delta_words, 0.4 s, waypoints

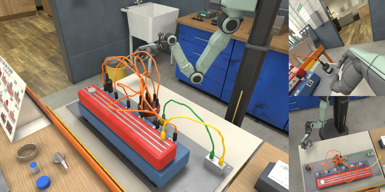R -49 625 1225, -47 48 -74, -80 13 59, 12, tips 22 32 128, 24 76 130, 8 52 89, -14 48 79. Base. Camera 1618, 0 59 81, 100 1 0

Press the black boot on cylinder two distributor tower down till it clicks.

R right 16 down 11 near 72 tipaway 5 ccw 28 tipleft 3 close 2t500502500i500500501m500501501r500501500 B500500500
